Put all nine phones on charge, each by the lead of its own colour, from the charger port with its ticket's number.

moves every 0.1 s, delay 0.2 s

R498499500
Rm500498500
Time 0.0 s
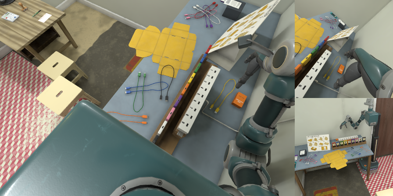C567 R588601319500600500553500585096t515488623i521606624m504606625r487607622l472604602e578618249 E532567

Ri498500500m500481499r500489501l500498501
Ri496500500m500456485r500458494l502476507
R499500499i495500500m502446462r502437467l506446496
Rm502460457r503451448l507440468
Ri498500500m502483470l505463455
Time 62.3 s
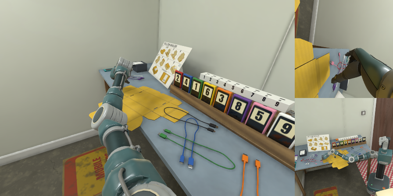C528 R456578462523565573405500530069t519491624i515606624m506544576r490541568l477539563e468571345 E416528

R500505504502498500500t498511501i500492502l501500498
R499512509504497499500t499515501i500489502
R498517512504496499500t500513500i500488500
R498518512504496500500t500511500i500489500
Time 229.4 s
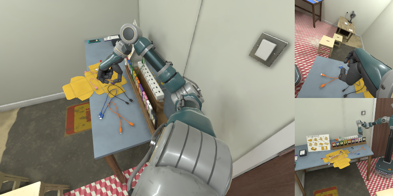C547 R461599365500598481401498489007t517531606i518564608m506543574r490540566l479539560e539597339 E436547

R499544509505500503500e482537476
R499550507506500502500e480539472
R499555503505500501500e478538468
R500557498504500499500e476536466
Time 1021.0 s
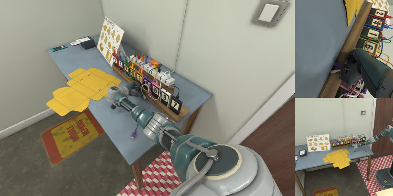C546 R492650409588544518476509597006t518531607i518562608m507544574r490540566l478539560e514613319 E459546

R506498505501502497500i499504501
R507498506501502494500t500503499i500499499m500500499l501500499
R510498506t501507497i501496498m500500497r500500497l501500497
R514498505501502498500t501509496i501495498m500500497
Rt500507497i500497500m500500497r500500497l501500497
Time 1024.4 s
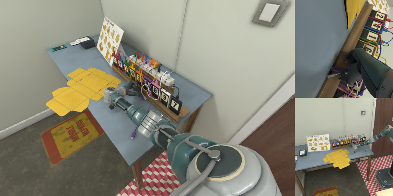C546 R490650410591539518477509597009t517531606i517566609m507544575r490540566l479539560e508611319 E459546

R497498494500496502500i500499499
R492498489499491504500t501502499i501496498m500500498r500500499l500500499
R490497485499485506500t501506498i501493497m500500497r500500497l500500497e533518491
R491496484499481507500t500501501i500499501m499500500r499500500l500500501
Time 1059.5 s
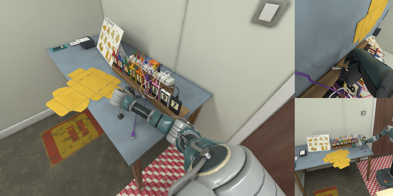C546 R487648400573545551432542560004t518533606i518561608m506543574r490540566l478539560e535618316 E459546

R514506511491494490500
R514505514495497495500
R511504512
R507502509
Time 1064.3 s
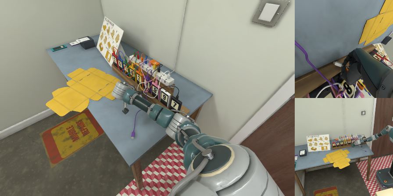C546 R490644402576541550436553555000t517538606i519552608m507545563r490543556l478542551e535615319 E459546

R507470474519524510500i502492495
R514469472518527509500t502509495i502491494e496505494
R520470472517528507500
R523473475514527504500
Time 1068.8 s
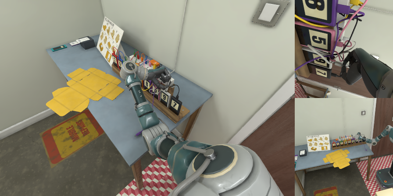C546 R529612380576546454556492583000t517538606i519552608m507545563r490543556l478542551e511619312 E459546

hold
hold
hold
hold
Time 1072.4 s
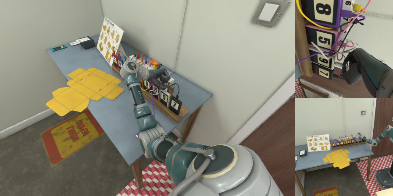C546 R528614381575551458548501588000t516539605i519552607m507545563r490543556l478542551e508620309 E459546

hold
R500506497499497500500
R500506497500495501500
R499506497500494502500
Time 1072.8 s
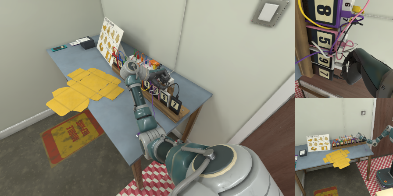C546 R528614381576552461546501589000t516539605i519552607m507545563r490543556l478542551e508621308 E459546

R499506497500494502500
R499507497500493502500
R500507497500493501500
R500508497499494501500
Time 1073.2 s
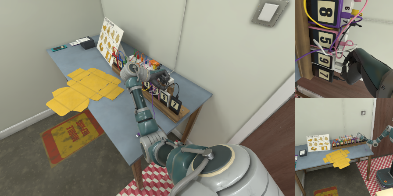C546 R528614381577555468538500593000t516539605i519552607m507545563r490543556l478542551e509623306 E459546

R500505498500494501500
hold
R500505498499498501500
hold
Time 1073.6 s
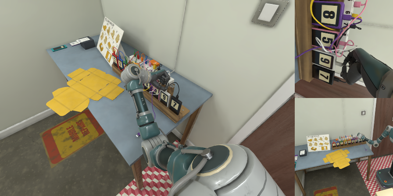C546 R528615381579556475531500595000t516539605i519552607m507545563r490543556l478542551e510625304 E459546

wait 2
R500504498
R500502498i503485490
R500500498t503511494i502490493m500500502r500499502l500499501
R500499498t502501499i500501498m500498507r500499503l501499503
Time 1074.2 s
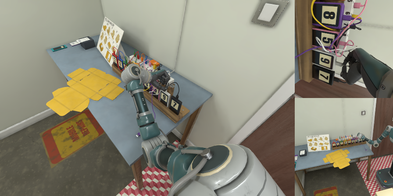C546 R528615381578557475530501595000t516539605i519552607m507545563r490543556l478542551e510625303 E459546

Rt502494501i499509500m500500508r500498508l501498507
Rt501493502i498509501m499501507r500498507l501499505
Rt501493502i499508501m499501506
Rt500497501m500500506r500500502l500500502
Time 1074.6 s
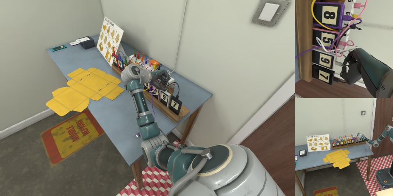C546 R528615380578557474530501595000t518536605i519558607m507543569r490541562l479540556e510625303 E459546

R500499499t499500500r500500502
Rt500501500m500500503l500500502
R499499499
R493497501501497500500
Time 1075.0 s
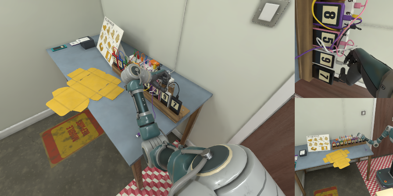C546 R528615380578557475530501595006t517532607i518563608m506544576r490541566l478539558e510625303 E459546

R485495502501493500500i500499500
R476491499501487501500
R469488495502482504500m500500499
R462487490501476507500i500499500
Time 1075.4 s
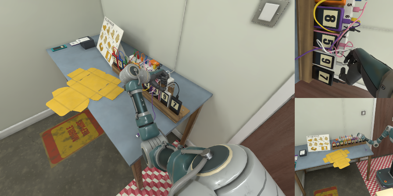C546 R524614381580557480523501597005t518533607i518563608m506543577r490540566l478540559e509625301 E459546

R458489486500474509500i500499500m500500498
R457491484500474510500
R460494485499476511500i500499500e495504487
R465496487498479510500e503503495
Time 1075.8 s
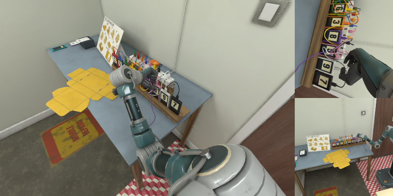C546 R508609378576565508490500599005t518533607i518562608m506543575r490540566l478540559e505628294 E459546

R471497489497483508500e502501497
R477498491498487506500e499500497
R482498493498490505500e501500500
R490499495499494503500e504501503
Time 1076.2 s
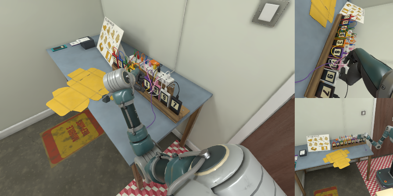C546 R494609374562574526462500592005t518533607i518562608m506543575r490540566l478540559e505629291 E459546

hold
hold
hold
R501504494497497505500t500498500i500501500
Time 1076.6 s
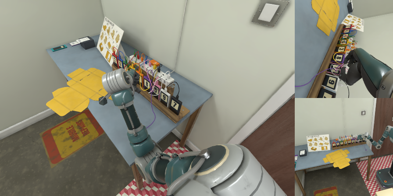C546 R490608373557577529455500589005t518533607i518562608m506543575r490540566l478540559e506629292 E459546

R501510488494494512500e508505495
R502515483490492518500e521507497
R503519480487490522500e532508499
R504524476484488524500e537510496
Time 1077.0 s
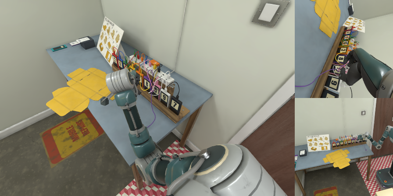C546 R490611370547584527450500587006t518531607i518562608m506543575r490540566l478540559e510631291 E459546

R504528474482487526500e539511491
R505531473480487525500e540510486
R506532473479488524500e542508483
R506532473480489522500e540506481
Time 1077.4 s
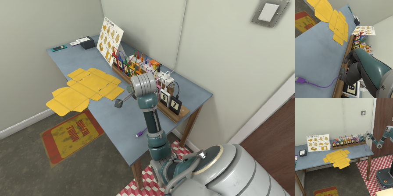C546 R490623360512599510436500577007t518531607i518563608m506543575r490540566l478540559e525635287 E459546

R506531475481490519500e537504482
R505528479483491515500e531501485
R504524483486493513500e525500489
R503518486488494510500e516500491
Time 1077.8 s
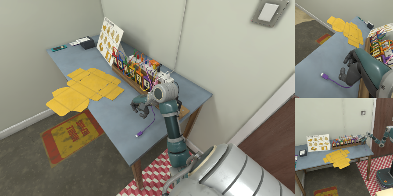C546 R491636349484597482424500565007t518531607i518563608m506543575r490540566l478540559e540637280 E459546

R502514488491496507500e513499495
R501507493495498504500e509499497
hold
R500499499
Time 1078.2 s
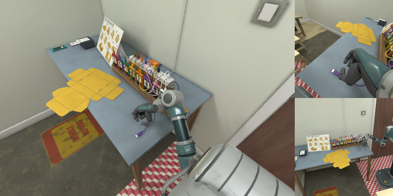C546 R492643343475590465420500559007t518531607i518563608m506543575r490540566l478540559e546637277 E459546

hold
R500501499
R502508498500503500500
R504516498500507500500e509501485
R506523497500510500500e515500478
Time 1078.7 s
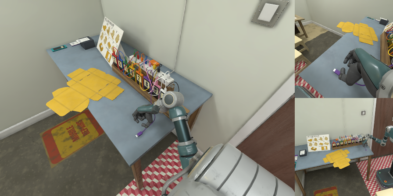C546 R492643343474590465420500559007t518531607i518563608m506543575r490540566l478540559e546637277 E459546

R507528497500512500500e518499476
R505528497500511500500e518498479
R504525498501508500500e518497485
R502520499501504500500e515496492
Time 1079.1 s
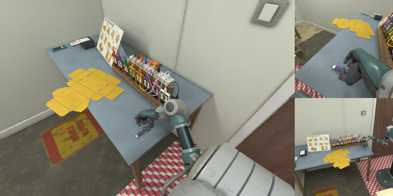C546 R495654343469590469429500571007t518531607i518563608m506543575r490540566l478540559e553637268 E459546

R500515498e511497497
R500508499e506498499
hold
Rt499505500i500495500
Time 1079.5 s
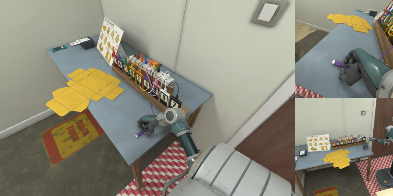C546 R495661343467590471433499574007t518531606i518562608m506543575r490540566l478540559e558635266 E459546

hold
hold
Ri500496501
Ri500496501
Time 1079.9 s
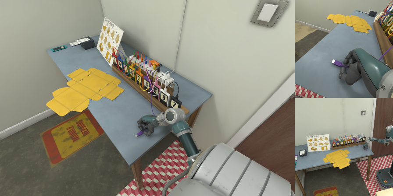C546 R495661344467590471433499574001t519535606i518559607m506543575r490540566l478540559e558635266 E459546

Rt499501501i500496501
Rt499502500i500495500
Rt499503500
Ri500496500
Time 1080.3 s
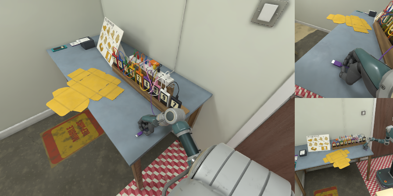C546 R495661344467590472433499574000t518536606i519555608m506543574r490540566l478540559e558635266 E459546

Rt499503501i500498500
Rt499501499i500498499
Rt500503498i501496498m500500498r500500498l501500499
Rm500500497r500500497l501500498
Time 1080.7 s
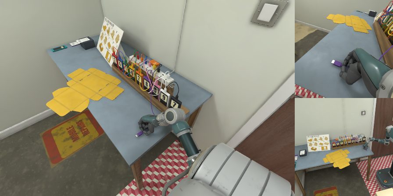C546 R495661344467590471433499574000t518538606i519553608m506543574r490540566l478540559e558635266 E459546

Rm500500497r500500497l500500497
Rt499504498i500495498m500500497r500500497
Rt499505498m500500497r500500497l500500498
hold
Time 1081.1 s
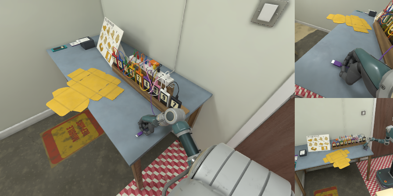C546 R495661344467590471433499574000t519537605i519553607m506543571r490540563l479540557e558635266 E459546

R500502498t500506497i501494497m500500497r500501497l501501498
R499501498
R499498498t500508497i501493496m500500497r500501498l500501498
R500495498t500508496i502492496m500500497r500501498l500501498
R500490499t500507497i501493496r500501498
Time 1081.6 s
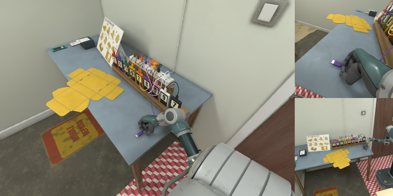C546 R495661343467590471433499574000t518538606i519552607m506543567r490541559l479541554e558635266 E459546

R500487499t500504498i500495497m500501498r499501498l500501498
R499485499l500500499
R499485499t501503499
R500487499
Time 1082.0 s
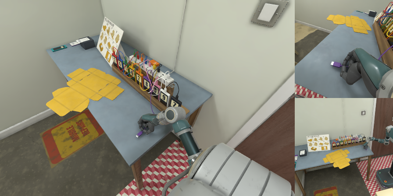C546 R495657343467590471433500574000t517539605i519552608m506544564r490542557l478542551e559635267 E459546

Rm500500501l500500501
hold
hold
hold
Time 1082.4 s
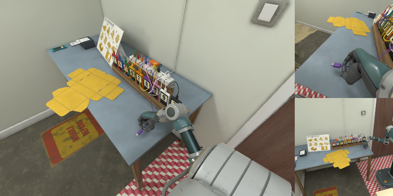C546 R495653343467590471433500574000t517539605i519552608m506544564r490542557l478542552e559635268 E459546

hold
R499500499
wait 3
R498496502504500496500
R496491504508499491500
R494485507512498486500
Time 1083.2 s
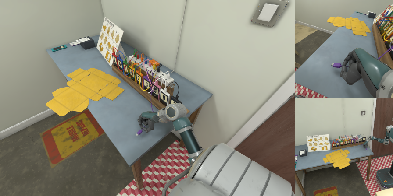C546 R495653344469591472433500574000t517539605i519552608m506544564r490542557l478542552e559635268 E459546

R493482510515497483500
R492477513519496479500
R491474515523495476500e498494532
R492472518525495476500
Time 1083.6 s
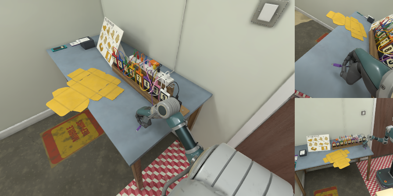C546 R493646349492599492430500572000t517539605i519552608m506544564r490542557l478542552e560633277 E459546

R494473520525495477500
R497475520523495478500
R498477519521496481500
R498480516518496484500
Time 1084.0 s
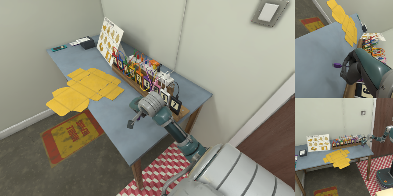C546 R492636357521595524426500567000t517539605i519552608m506544564r490542557l478542552e559631287 E459546

R498484513515497487500
R499488510512498490500
R499490507509498493500
R500494503505498496500
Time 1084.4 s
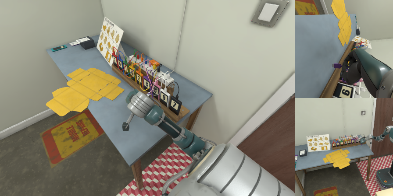C546 R492627365539578549422500563000t517539605i519552608m506544564r490542557l478542552e558626298 E459546

hold
hold
hold
R501492503500503500500
R503482509501506500500
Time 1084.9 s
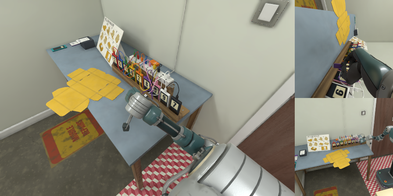C546 R492626367541574553421500562000t517539605i519552608m506544564r490542557l478542552e559625299 E459546

R505472515501508500500
R508465519501510499500
R511458525502513500500
R514454530502516501500
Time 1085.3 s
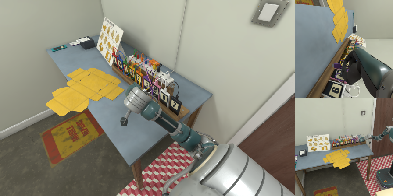C546 R493620370545574550426499567000t517539605i519552608m506544564r490542557l478542552e555624303 E459546

R517453534502517502500
R520456536502517503500
R524462538501519503500
R528469540500521503500t501504498i501494496m500500499l501500499
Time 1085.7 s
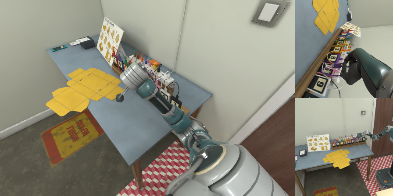C546 R500599384554574540444497583000t517539605i519552608m506544564r490542557l478542552e543614319 E459546

R532482541498522502500t501505498
R533496540497523501500t501506497i501493495m500501499r500501499
R532509535496522500500t502507497i502492495
R528517529496519500500t502508496
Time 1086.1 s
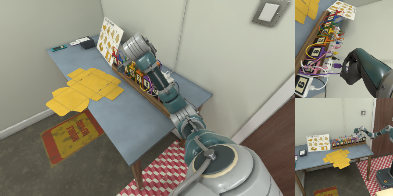C546 R513589401561577520472497596000t517539605i519552608m506544564r490542557l478542551e537604329 E459546

R522522522498513500500i502491494
R516524515501509500500
R511523509502506500500
R507518506502504500500t501505498i501494496m500500499
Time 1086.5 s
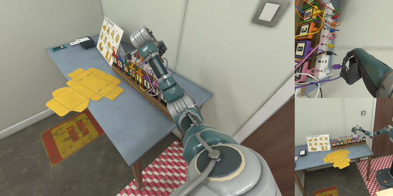C546 R523597412563578501497502600000t518539605i520552608m506545563r490543556l478542551e535601331 E459546

R503510503t501503499i501496497
Rm500500501
Rr500500501
Rl500500501
